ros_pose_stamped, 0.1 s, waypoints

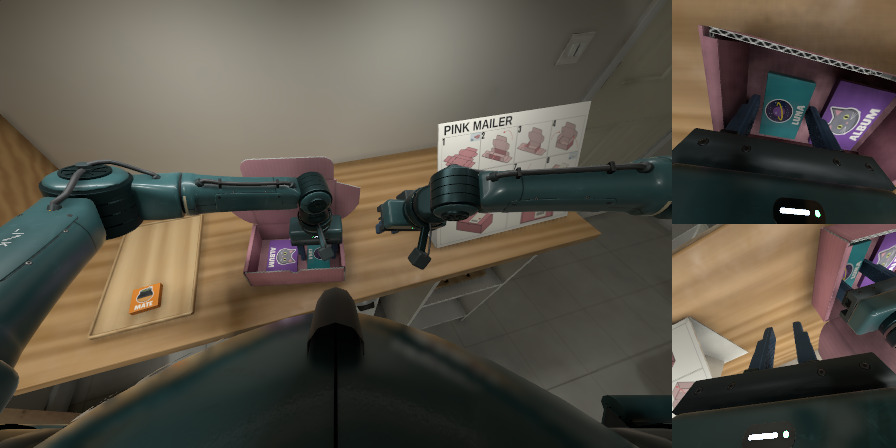R 445 -113 114, 41 25 -88, -16 97 20, 26. L 443 43 16, 2 1 -100, -6 100 1, 65. Base. Head 0 50. Camera 106 0 532, 64 0 -77, 0 -100 0
right_pose: {position: {x: 0.4449, y: -0.1134, z: 0.1140}, orientation: {x: -0.056, y: 0.967, z: 0.115, w: 0.220}}
right_gripper: {position: 0.0259}
left_pose: {position: {x: 0.4426, y: 0.0435, z: 0.0155}, orientation: {x: -0.032, y: 0.999, z: 0.003, w: 0.009}}
left_gripper: {position: 0.0654}
base: {forward: 0.0000, left: 0.0000, turn_left: 0.000}
head: {pan: -0.001, tilt: 0.872}

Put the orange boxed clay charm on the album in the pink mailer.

right_pose: {position: {x: 0.4452, y: -0.1133, z: 0.1148}, orientation: {x: -0.055, y: 0.967, z: 0.113, w: 0.223}}
left_pose: {position: {x: 0.4426, y: 0.0436, z: 0.0575}, orientation: {x: -0.037, y: 0.999, z: -0.001, w: 0.007}}
base: {forward: -0.0001, left: 0.0002, turn_left: 0.000}
head: {pan: 0.002, tilt: 0.869}
